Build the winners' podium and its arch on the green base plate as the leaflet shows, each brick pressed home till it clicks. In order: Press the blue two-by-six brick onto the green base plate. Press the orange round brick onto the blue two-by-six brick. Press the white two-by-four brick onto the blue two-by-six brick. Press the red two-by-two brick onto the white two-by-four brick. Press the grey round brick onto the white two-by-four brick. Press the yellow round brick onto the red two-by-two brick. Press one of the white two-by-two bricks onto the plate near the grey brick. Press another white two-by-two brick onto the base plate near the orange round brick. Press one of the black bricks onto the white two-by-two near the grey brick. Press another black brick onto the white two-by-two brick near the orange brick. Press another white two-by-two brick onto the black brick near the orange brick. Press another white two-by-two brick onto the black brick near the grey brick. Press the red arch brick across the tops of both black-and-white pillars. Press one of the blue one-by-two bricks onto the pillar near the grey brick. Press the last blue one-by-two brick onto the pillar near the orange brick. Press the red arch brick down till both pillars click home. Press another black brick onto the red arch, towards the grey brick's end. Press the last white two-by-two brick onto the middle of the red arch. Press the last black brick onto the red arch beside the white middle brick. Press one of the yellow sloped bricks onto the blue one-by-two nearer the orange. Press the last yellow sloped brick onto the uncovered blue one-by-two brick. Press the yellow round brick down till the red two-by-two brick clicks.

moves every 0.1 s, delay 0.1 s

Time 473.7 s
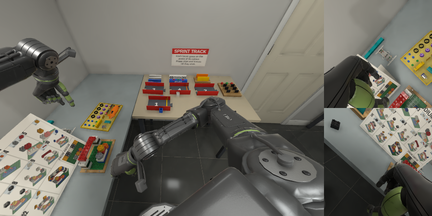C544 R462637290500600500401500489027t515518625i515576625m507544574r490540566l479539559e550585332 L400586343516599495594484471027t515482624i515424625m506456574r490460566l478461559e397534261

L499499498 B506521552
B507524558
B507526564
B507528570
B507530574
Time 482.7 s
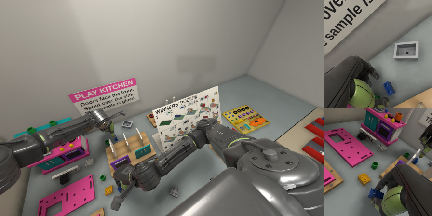C544 R458651282480595476423500563001t514536623i516560624m507545562r490542556l478541551e549604322 L428651349509598485550483415027t515482624i515424625m506456574r490460566l478461559e407569270

R501514499 L500499499500500500500
Rt507532484r500501499
hold
R500499499
hold
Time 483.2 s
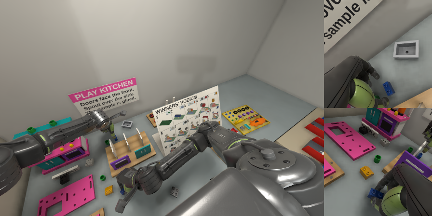C544 R458657282480595476422500563002t515536623i516560624m507545562r490543556l478541551e551606319 L428652349509599485550483415027t515482624i515424625m506456574r490460566l478461559e407570270

hold
R499499499 L499498499
R498499499
hold
hold
L500499499
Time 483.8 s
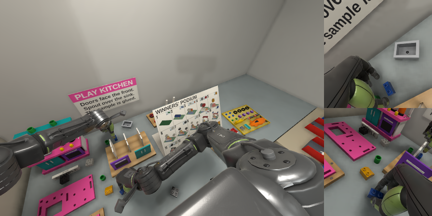C544 R458657282481595476422500563002t515536623i516560624m507545562r490543556l478541551e551606319 L428651349509599485550483415027t515482624i515424625m506456574r490460566l478461559e407569270

hold
R500501499
R500506498
R501508498
R501506499
R500503500t503517494i503483494
Rt499500500i500499500
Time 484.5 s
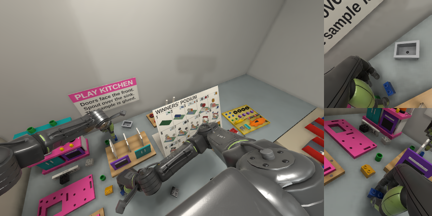C544 R458660281481595476422500563002t515536623i516560624m507545562r490543556l478541551e551607318 L428652349509599485550483415027t515482624i515424625m506456574r490460566l478461559e407570270

Rt500498500i500502500
Rt500496500i500504500
Rt501488500i500511500m500500502r500499502l500499501
Rt500483501i499516501m500499506r500497503l501497503
Rt500488501i499510501r500498506l501498505
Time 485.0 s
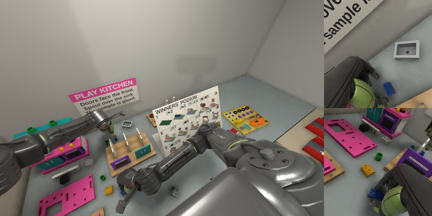C544 R458660282481595476422500563010t515530623i516565625m507545563r490542556l478541551e551608318 L428652349509599485550483415027t515482624i515424625m506456574r490460566l478461559e407570270

Rm500500506r500499504
Rm500500506r500500503l500500502
Rr500500502l500500504
Rm499499503r500500502l500501503
Rr500500502l500500503
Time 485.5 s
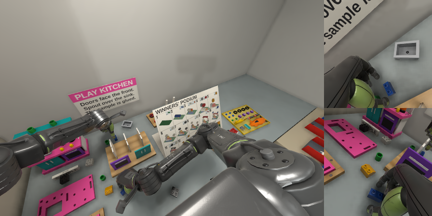C544 R458660282481595476422500563027t515518624i515575626m507544572r490540562l478539557e551608318 L428652349509599485550483415027t515482624i515424625m506456574r490460566l478461559e407570270

Rm500500501r500500502
Rr500500502
R500492499500499500500r500500502l501500500
R500480499
R500474499501495500500
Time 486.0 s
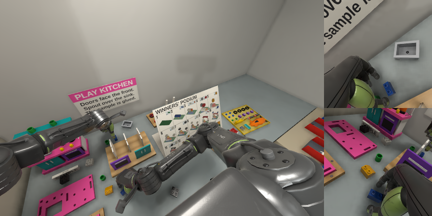C544 R458658281481595476422500563027t515518624i515575626m506544574r490540566l479539560e551607319 L428652349509599485550483415027t515482624i515424625m506456574r490460566l478461559e407570270

R500478499502488499500e494479517
R499483500503484498500
R499484500503482498500
R499484499503482498500
R499484499503482499500
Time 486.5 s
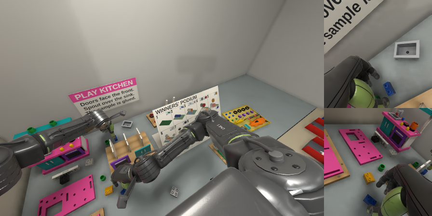C544 R458647282489597476409500541027t515518624i515575626m506544574r490540566l479539559e548597326 L428652349509599485550483415027t515482624i515424625m506456574r490460566l478461559e407570270

R499483499503482499500
R500483499503482499500
R499484499503482499500
R499484499504482500500e490469512
R499484499504482500500
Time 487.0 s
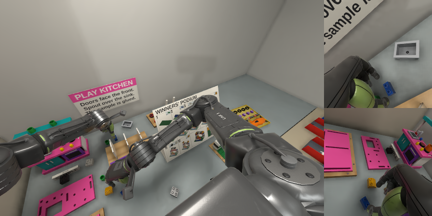C544 R457639282498598481400500508027t515518624i515575626m506544574r490540566l479539559e544583334 L428652349509599485550483415027t515482624i515424625m506456574r490460566l478461559e407570269

R499484498503483500500
R499486498503483500500
R499491499504482500500
R499498499504482501500
R499507499503482501500
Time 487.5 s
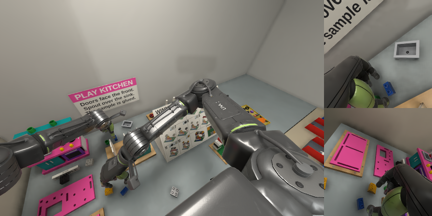C544 R457632281503599488404500474027t515518624i515576626m506544574r490540566l479539559e539568338 L428652349509599485550483415027t515482624i515424625m506456574r490460566l478461559e407569269

R500513499503482501500
R500515499503482502500
R501515499503482502500
R501514498503482502500
R500514498503482503500
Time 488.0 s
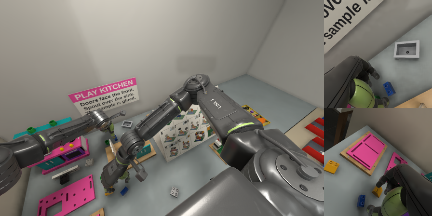C544 R457640281503600495418500443027t515518624i515576626m506544574r490540566l479539559e533564338 L428652349509599485550483415027t515482624i515424625m506456574r490460566l478461559e407569269

R500514498503482503500e488503497
R501516498503485502500e490506497
R501518499502490502500e495512497
R502515499501495501500
R501507499
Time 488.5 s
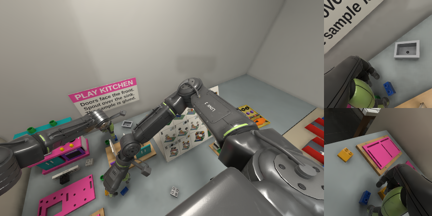C544 R457649282500600500435500424027t515518624i515575626m506544574r490540566l479539559e528566336 L428652349509599485550483415027t515482624i515424625m506456574r490460566l478461559e407570269

hold
R500499498500500500500
hold
R500502498 L501503498
R500509496500501500500 L502511497
R501514495t500503500i500497500 L503516497t500498500i500503500
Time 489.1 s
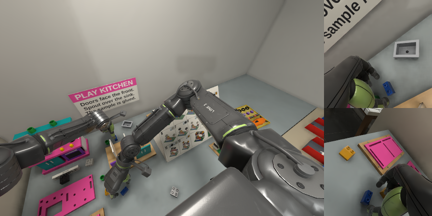C544 R457651281500600500436500423027t515518624i515576626m506544574r490540566l479539559e528568336 L428653349509599485550483415027t515482624i515424625m506456574r490460566l478461559e407570269

R501515497t501509499i501491499m500500498r500500498l500500499 L502516499t501487498i502513498m500500498r500500498l501500499
R501514499t500505500i500495500m499500500r500501500l500500501 L500514499t500496500i500504500m499500500r500499500l501500500
R500511499t500504500i500495500m500500501r500500501l500500501 L500511499t500497500i500502501m500500501r500500501e506505502
R501507498t499502500i499497500r500500501l500500501 L500506499t499504501i499500501m500500501r500500501l500500501
Rt499503500i499495500 L500501499i500503500
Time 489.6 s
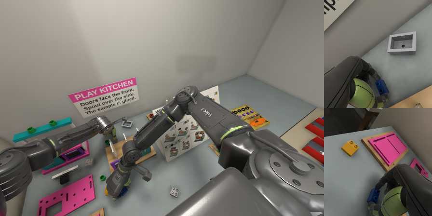C544 R457659280500600499435500424017t516524624i515569625m506544574r490540566l479539560e526574334 L429661348509598485550483415019t515477624i515430625m506457574r490460566l479461559e410575270

Rt500506499i501493499l500500499 Li500505500
Rt502520494i503479493m500500497r500500497l501500497
R500492500t504534487i506467485 L500492499500499500500i500504500
R500479500t504537484i506465483m500500497r500500497l501500497e501485504 L501478499t501489498i501508498l500500499
R506467502500503500500t504538484i507464483m500500497r500500497l501500497e510475508 L502462497500499500500t502474493i503521492m500500497r500500497l500500498
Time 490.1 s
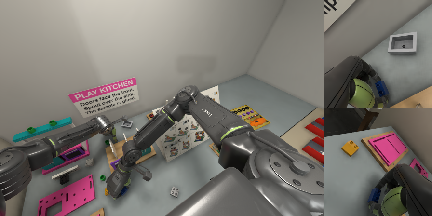C544 R457657280500600500435500424014t515526624i515566625m507544572r490540564l479539557e527574334 L429659348509598485550483415019t515479625i515434626m506457574r490460566l479461560e410574270

R517462508500508500500m500500497r500500497e524471510 L503451494500498500500t504462486i506533485l501500497
R528466515500512500500m500500497r500500497l500500498 L508449487500497500500t504461484i506535482m500500497r500500497
R538476521500513499500m500500497r500500497l500500498 L516453478500496500500i507536482m500500497r500500497l501499497
R544485524500512499500 L522463469499496500500m500500497r500500497
R546491525500512500500m500500497r500501498l500501498 L527475461499496500500m500500497r500500497l500500498e491481494
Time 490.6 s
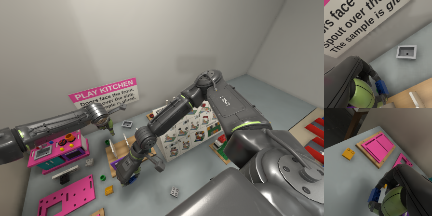C544 R471641289500600500423500437014t515526624i515566625m507544567r490540559l479539554e543560339 L434635342510599487555484418015t515475624i516435625m506456570r490460562l479460556e402560267

R545494525500512500500 L530486456499496500500m500500497r500500497l500500498e494486496
R543495524500511499500m500500497r500501498 L531493454499496500500e497494498
R536496521499509499500e552500482 L532497454499497500500m500500497r500499497l500499498e500499501
R527497516500507499500m500501498r499501499l500501499 L531497455499497500500e503500504
R518499510500505499500 L526499460499497500500e505502505
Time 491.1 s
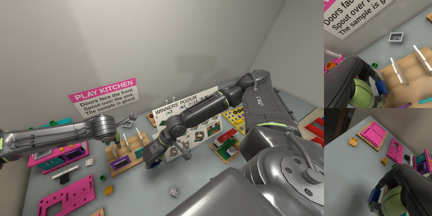C544 R493638302500600499411499454014t515526624i515566625m507544563r491541557l479540552e576557333 L450629318510599487560483422015t515475624i515435625m506456565r490459558l479460553e398554265

R507499503 L520499469499497500500m500499498r499499499l500499499e505502505
Rr500502499l500501499 L513498480e505501505
L505499491e503500502
Lr500498499
hold
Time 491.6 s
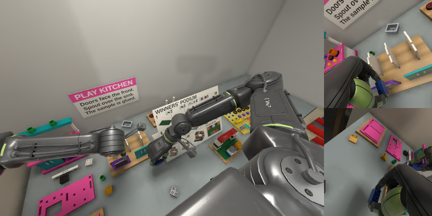C544 R496638304500600499410500456014t515526624i515566625m507545563r490543556l478542551e583557330 L458628307511598486563483424015t515475624i515435625m506455563r490458557l478458551e400554267

hold
B499498497
B494491487
B488482472
B482473458
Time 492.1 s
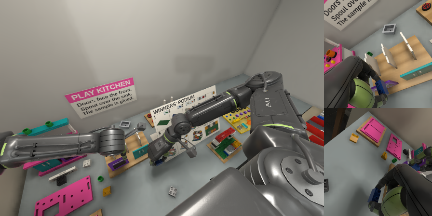C544 R497638304501600499410500456014t515526624i515566625m507545563r490543556l478542551e583557331 L459628307512598486563482424015t515475624i515435625m506455563r490457556l478458551e401553266

B476465446
B472459438
B469456432
B467455428
B467455427
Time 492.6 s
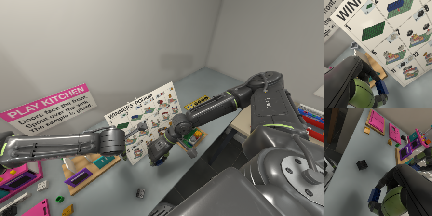C544 R496638304500600499410500456014t515526624i515566625m507545563r490543556l478542551e577557331 L458628307511598486563482424015t515475624i515435625m506455563r490457556l478458551e396553263

B469457431
B472461438
B476466447
B481473457
B488481471
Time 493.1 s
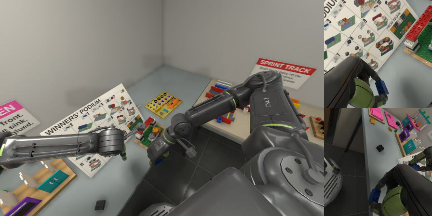C544 R495638304500600499410499456014t515526624i515566625m507545563r490543556l478542551e577557331 L457628307511598486563483424015t515475624i515435625m506455563r490457556l478458551e396553265

B494490485
R497499499
hold
hold
hold
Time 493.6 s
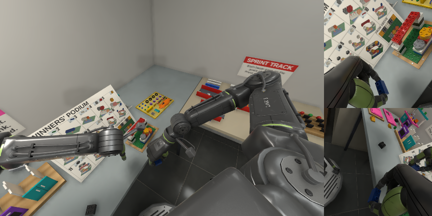C544 R495638304500600499410500456014t515526624i515566625m507545563r490543556l478542551e582557330 L457628307511598486563482424015t515475624i515435625m506455563r490457556l478458551e400553266

hold
hold
hold
hold
R499499501500501500500 L498500500
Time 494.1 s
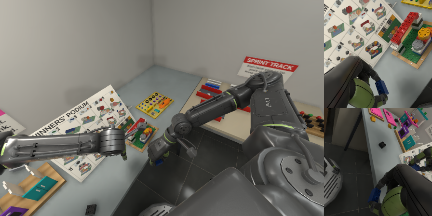C544 R496638304500600499410500456014t515526624i515566625m507545563r490543556l478542551e582557330 L458628307511598486563482424015t515475624i515435625m506455563r490457556l478458551e400554267

R500499513500504500500 L498501509500497500500
R502499527500509500500 L498504520500493500500
R503500541501513500500 L496507531500489500500
R503500550501515500500 L494509538501487500500
R502500554500516500500 L492509541501486500500e520508513
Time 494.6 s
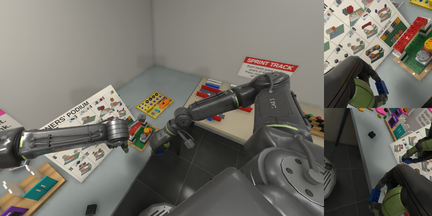C544 R497638319500600499405500470014t515526624i515566625m507545563r490543556l478542551e586557328 L456631318512598487572482433015t515475624i515435625m506455563r490457556l478458551e403556270

R502500554500517499500 L492510541501486500500
R502499553501517499500e497498502 L493511538501487500500
R503499553501517500500e494498503 L494513533501489500500e523518510
R503499554501517500500e492500505 L497516520501493500500e516523504
R503500554501517500500e489502506 L499517506501497500500e509526500
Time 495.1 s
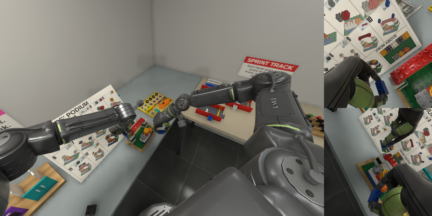C544 R498638349500600499400500502014t515526624i515566625m507545563r490543556l478542551e586556328 L453638339515598491585482451015t515475624i515435625m506455563r490457556l478458551e415562276

R502499551501516500500 L499510500501499500500
R502499548501515499500
R501498539501512499500
R501499527501509500500 L500499498
R501499514
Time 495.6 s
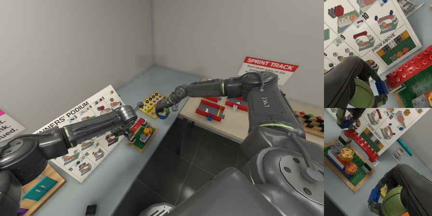C544 R499638374500600499404501528014t515526624i515566625m507545563r490543556l478542551e579557331 L453642340515598491586483452015t515475624i515435625m506455563r490457556l478458551e418569275

R501499503501502500500
hold
R499498498501500500500
L500499499501500500500
L503501502503499503500e508508502
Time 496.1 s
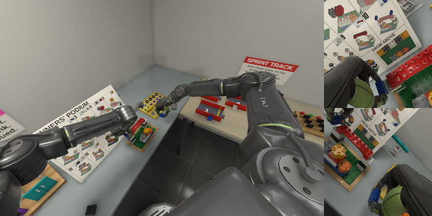C544 R500638377500600500405500531014t515526624i515566625m507545563r490543556l478542551e578558332 L453642340515599492586483452015t515475624i515435625m506455563r490457556l478458551e417569276

L507503505504498505500e515514503
L506503504503499504500e513513502
L501503501e506510500
L497502500e502509499
L496500500e501508498
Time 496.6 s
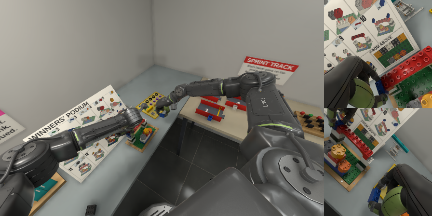C544 R499638377500600500405500531014t515526624i515566625m507545563r490543556l478542551e578558332 L454644342510599496587489453015t515475624i515435625m506455563r490457556l478458551e421574276

L498500499e503507499
L502500498e503506499
L502500499e503506499
L500500500e503507499
L499503499
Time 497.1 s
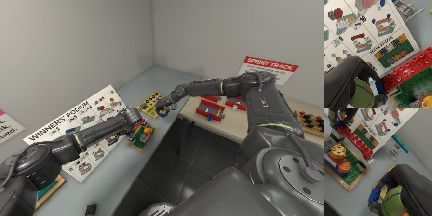C544 R499638377500600500405500531014t515526624i515566625m507545563r490543556l478542551e578558332 L454644343510599496588490453015t514475624i515435625m506455563r490457556l478458551e421578275

L499506498
L500508497
L500508498499500500500
L500507497t506461484i506534483
L500506497
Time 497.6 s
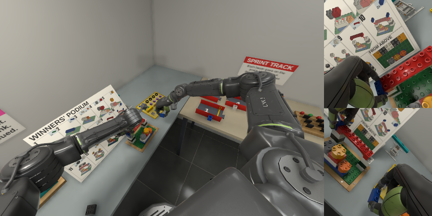C544 R499638377500600500405500531014t515526624i515566625m507545563r490543556l478542551e578558332 L454645343509599496588490453015t514476624i515436624m506455563r490457556l478458551e422579275

hold
hold
L499503498500498499500
L498500499500497498500
L496500500
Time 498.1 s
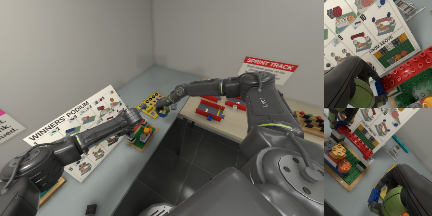C544 R499638377500600500405500531014t515526624i515566625m507545563r490543556l478542551e578558332 L453645343510599497588490454016t515476624i516437624m506455563r490457556l478458551e422579275

Rt506538483 L496500500
R500498498 L499500499
L501500498
L501500499
Rt503537483 L499501500
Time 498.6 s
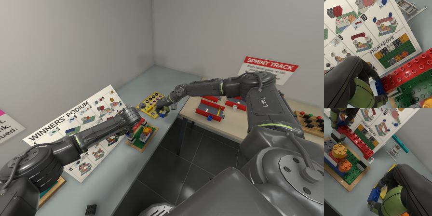C544 R499638377500600500405500531014t517527624i515566625m507545563r490543556l478542551e578558332 L453645343511599496589489455015t515476624i516436624m506455563r490457556l478458551e422579275

L498504499
L499507498
L500509498499499500500
L499510498
L499510498
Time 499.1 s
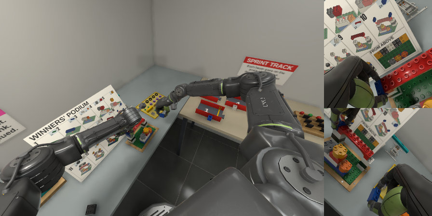C544 R499638377500600500405500531014t517527624i515566625m507545563r490543556l478542551e578558333 L453645344510599496589489456016t514477624i516437624m506455563r490457556l478458551e422580275

hold
Rt502537484
hold
L498508498
L499503498
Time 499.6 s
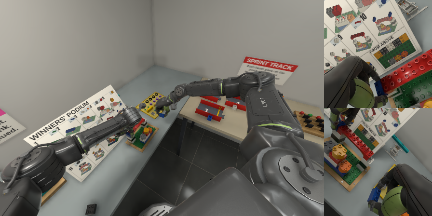C544 R499638378500600500405500531014t516527624i515566625m507545563r490543556l478542551e578558333 L453645344511599496589489456016t514477624i516438624m506455563r490457556l478458551e422580276

L499498498500500500500
L499497498
L499496498
hold
L500496498
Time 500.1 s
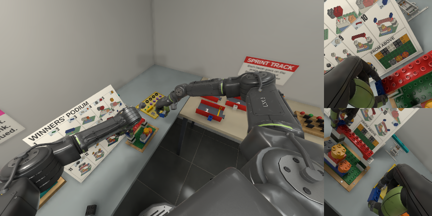C544 R499638377500600500405500531014t516527624i515566625m507545563r490543556l478542551e578558331 L453644343511599496589489456016t514476624i517437624m506455563r490457556l478458551e422580274

L500497498
hold
Rt502537484
hold
hold
